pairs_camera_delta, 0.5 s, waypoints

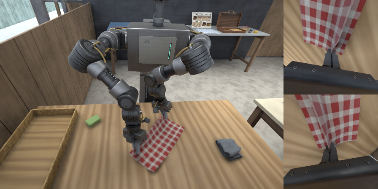R -24 276 696, 10 94 33, 80 12 -59, 2. L 147 137 886, 31 77 56, -77 -15 63, 2. Base. Camera 683, 3 -79 -61

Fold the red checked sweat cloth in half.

R: position x=-17 y=+5 z=+18 rotation rx=+0.4 ry=-0.4 rz=+0.5 grip=+22 | L: position x=-16 y=+5 z=+17 rotation rx=+0.4 ry=-0.4 rz=+0.5 grip=+22 | base forward=+0 left=+0 turn_left=+0.0
